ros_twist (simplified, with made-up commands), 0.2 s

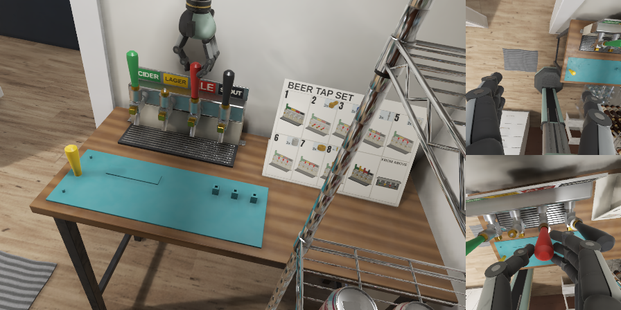R 648 -363 286, -1 0 -100, -7 -100 0, 28, tips 0 -23 145, 23 19 146, 0 23 147, -23 19 146. L 537 144 543, 0 0 -100, 0 -100 0, 126, tips 0 76 145, 23 -74 147, 0 -74 147, -23 -74 147. Base. Camera -111 -552 671, 75 5 -66, 17 -98 12

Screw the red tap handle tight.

right_twist: {linear: {x: 0.010, y: 0.002, z: -0.003}, angular: {x: 0.00, y: 0.01, z: -1.86}}
right_gripper: {position: 0.011}
right_thumb: {thumb_x: 0.000, thumb_y: 0.042, thumb_z: -0.018}
right_index: {index_x: 0.000, index_y: -0.023, index_z: -0.006}
right_middle: {middle_x: 0.000, middle_y: -0.027, middle_z: -0.007}
right_ring: {ring_x: 0.000, ring_y: -0.020, ring_z: -0.006}
left_twist: {linear: {x: 0.000, y: 0.000, z: 0.000}, angular: {x: 0.00, y: 0.00, z: 0.00}}
left_gripper: {position: 0.126}
left_thumb: {thumb_x: 0.000, thumb_y: 0.000, thumb_z: 0.000}
left_index: {index_x: 0.000, index_y: 0.000, index_z: 0.000}
left_middle: {middle_x: 0.000, middle_y: 0.000, middle_z: 0.000}
left_ring: {ring_x: 0.000, ring_y: 0.000, ring_z: 0.000}
cmd_vel: {linear: {x: 0.000, y: 0.000}, angular: {z: 0.00}}
